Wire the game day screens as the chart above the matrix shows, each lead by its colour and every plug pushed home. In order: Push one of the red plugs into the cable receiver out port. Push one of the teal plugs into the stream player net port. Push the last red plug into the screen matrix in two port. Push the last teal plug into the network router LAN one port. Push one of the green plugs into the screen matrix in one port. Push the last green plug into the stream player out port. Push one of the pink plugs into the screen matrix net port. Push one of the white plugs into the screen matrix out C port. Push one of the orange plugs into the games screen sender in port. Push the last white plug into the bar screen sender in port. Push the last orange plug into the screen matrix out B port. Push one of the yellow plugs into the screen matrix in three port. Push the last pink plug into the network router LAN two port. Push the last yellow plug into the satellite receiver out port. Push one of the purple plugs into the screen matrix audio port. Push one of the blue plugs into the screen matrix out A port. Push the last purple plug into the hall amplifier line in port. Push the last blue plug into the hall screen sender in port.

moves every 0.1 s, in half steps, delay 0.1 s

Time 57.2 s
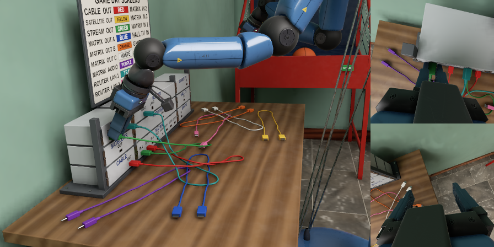C517 R552549678449582527547500588094e627533605 L446574473453587515531500595019e551519483

L506498499
L506498501
L506498501500500500500
hold
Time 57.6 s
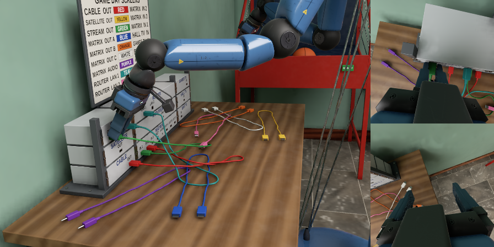C517 R551549678449582527547500588094e627533605 L446574473451586515531501595019e553520483

hold
L506498499500500498513
hold
hold
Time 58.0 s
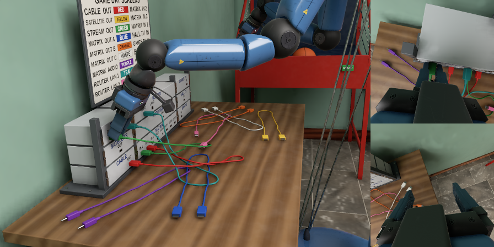C517 R552549678449582527547500588094e627533605 L446574473451586515531501595019e553520483

hold
hold
hold
L502498500
